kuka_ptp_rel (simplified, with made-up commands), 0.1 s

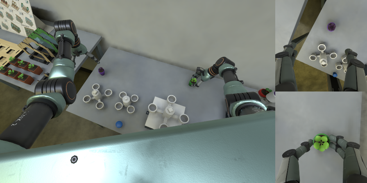R joints 25 34 43 52 -75 -3, 511 -486 749, 16 30 -94, 89 -46 0, 41, tips 0 -29 146, 12 29 147, -12 29 147. L joints 51 0 48 0 -99 90, 657 237 911, 0 0 -100, 0 -100 0, 126, tips 0 75 145, 12 -74 147, -12 -74 147. Torso joints 759. Base. Head -9 63. Camera 117 -11 1500, 45 -7 -89, -15 -99 0

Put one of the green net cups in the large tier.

R: PTP_REL {A1 -0.39, A2 0.22, A3 0.70, A4 0.23, A5 -0.23, A6 0.30}
R: GRIP(24.1)
R: SET_thumb({thumb_x 0.0, thumb_y 2.8, thumb_z -1.1})
R: SET_index({index_x 0.0, index_y -2.0, index_z -1.1})
R: SET_middle({middle_x 0.0, middle_y -1.9, middle_z -1.1})
L: PTP_REL {A1 -0.03, A2 0.00, A3 0.06, A4 0.00, A5 -0.03, A6 0.00}
